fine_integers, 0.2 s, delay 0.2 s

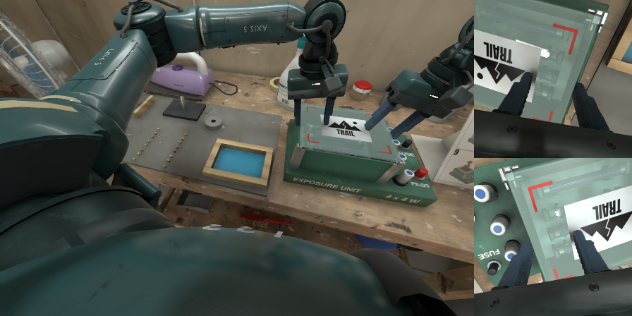R 567 -34 133, -8 21 -97, -38 90 22, 53. L 503 114 132, 9 -19 -98, -39 90 -21, 54. Base. Head 36 50. Camera 92 45 430, 52 38 -77, 59 -81 0
56727,-3386,13256,6050,-30225,-3419,5330,50280,11447,13209,-6205,30084,-3229,5405,0,0,0,6275,8739

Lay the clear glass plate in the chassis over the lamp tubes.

56331,-2609,13099,6175,-30066,-4006,4962,50258,11013,13197,-6061,29939,-3816,5029,3,-6,-1,6246,8736
